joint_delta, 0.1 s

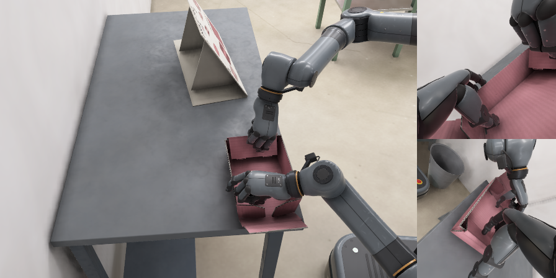R joints 56 52 -55 107 77 -64 -42, 589 -72 60, 35 -16 -92, -8 98 -20, 59, tips 17 -20 119, 25 67 125, 6 44 75, -13 40 67. L joints 25 40 -49 110 -14 -60 72, 619 104 38, 46 -3 -88, -89 1 -47, 42, tips 18 -7 124, 27 -87 125, 6 -43 72, -13 -41 64. Torso joints 630. Base. Camera 632 671 845, 9 -69 -72, -100 -9 -3

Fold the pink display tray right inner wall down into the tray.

R498499492494493498497504t500494497i500497500m500500500r500500500 L500499498495497503501490t499495500i499507500m500500498r500500497 B500500500
